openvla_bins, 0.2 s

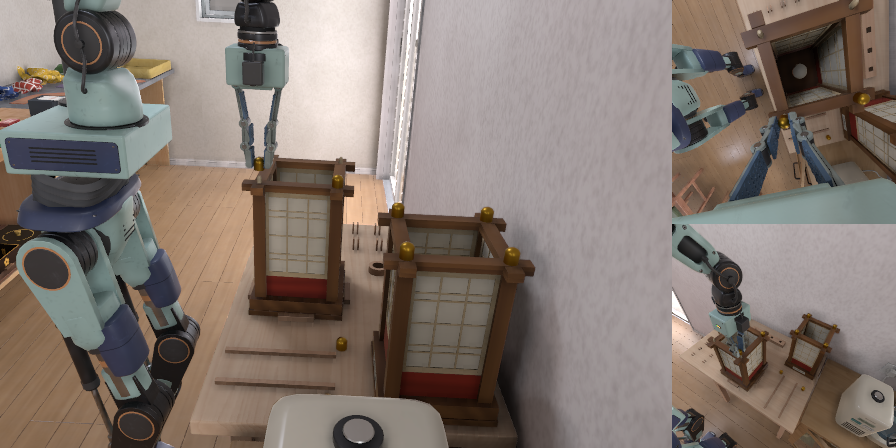R -135 -121 934, -5 91 41, 100 6 -3, 19. Base. Camera 601, 4 -91 -41

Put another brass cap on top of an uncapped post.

128 128 129 128 128 128 15 128 128 128
